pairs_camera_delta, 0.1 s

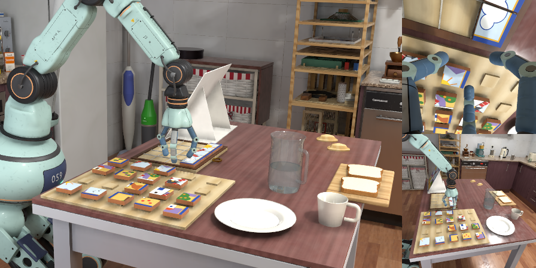R -75 63 1551, -3 96 26, 80 18 -57, 66, tips 0 -41 147, 35 21 147, -35 20 146. Base. Camera 527, 4 -96 -26

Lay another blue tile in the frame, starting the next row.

position x=-19 y=+4 z=-22 rotation rx=+0.7 ry=-21.6 rz=-5.6 grip=+1 thumb thumb_x=+0 thumb_y=-1 thumb_z=+0 index index_x=+0 index_y=-1 index_z=+0 middle middle_x=+0 middle_y=+0 middle_z=+0 | base forward=+0 left=+0 turn_left=+0.0
